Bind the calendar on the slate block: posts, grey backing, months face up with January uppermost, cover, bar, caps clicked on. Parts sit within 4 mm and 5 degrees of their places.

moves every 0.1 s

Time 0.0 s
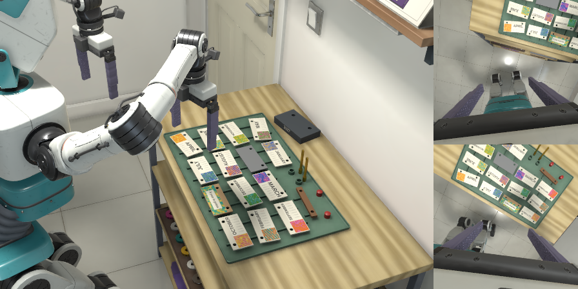C538 R485724541500600500569500428128e460667471 L416717588500600500569500428128e360662638

hold
B500500496
B500500484
B500500468
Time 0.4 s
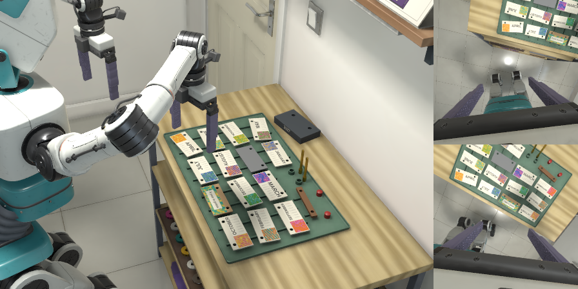C538 R484724537500600500567500426128e459667469 L417717587500600500567500426128e362662638

R500500498 B500500454
B500500443
R500500499 L500500499 B500500435
B500500430
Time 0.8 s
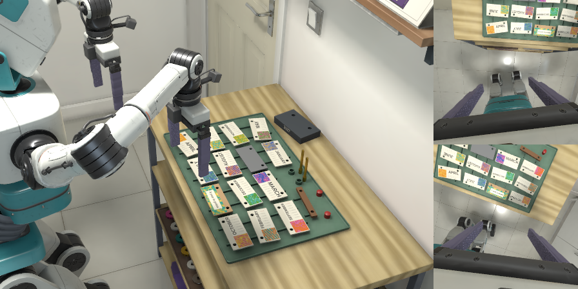C538 R482724514500600500552500415128e445667453 L425717575500600500552500415128e378662635

B500500431
B500500435
B500500443
B500500454
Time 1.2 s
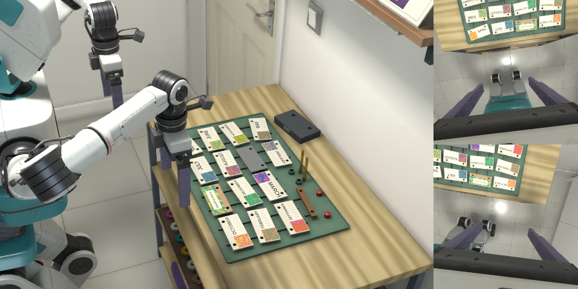C538 R475724491500600500535500406128e426667437 L430717561500600500535500406128e397662629

B500500468
R500500501 B500500484
L500500501 B501500493
R501500502 B505500489
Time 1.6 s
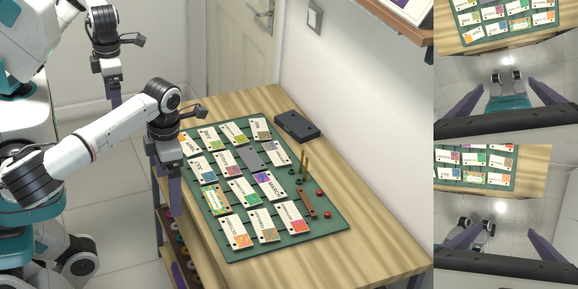C538 R472724485500600500530500405128e420667433 L432717558500600500531500405128e403662626

R501500501 B510500477
R501500499 B515499464
B520499454
B524499444
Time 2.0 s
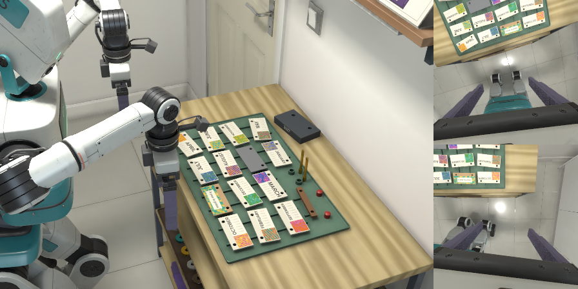C538 R472724474500600500519500402128e415667429 L440717551500600500519500402128e417662623

R500501499 B527499436
L501500499 B529498430
B531498427
B532498424
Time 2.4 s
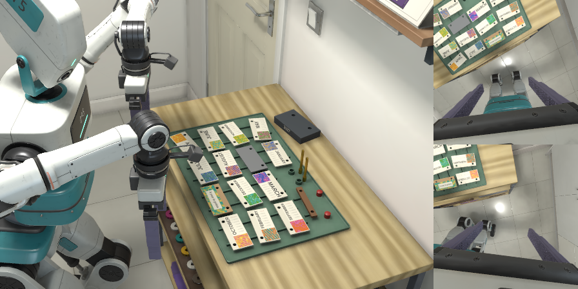C538 R468724453500600500497500400128e403667422 L454717535500600500498500400128e446662611

B532498424
B531497425
B530498428
B528498434
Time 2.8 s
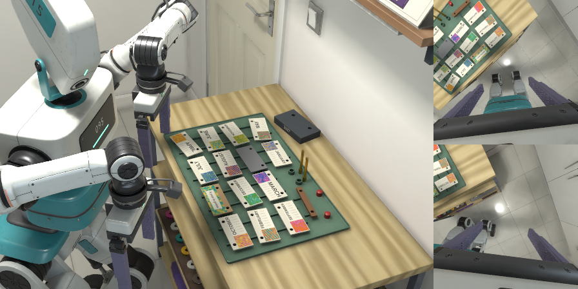C538 R460724433500600500475500403128e388667417 L464717517500600500475500403128e474662592

B524499441
B521499450
B517499459
L500500501 B512499470
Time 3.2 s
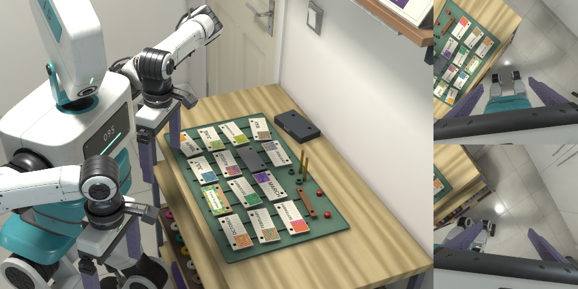C538 R452724421500600500461500408128e378667416 L468717503500600500461500408128e490662575

R500500501 B507500482
R500499501
R501499501
L500500501
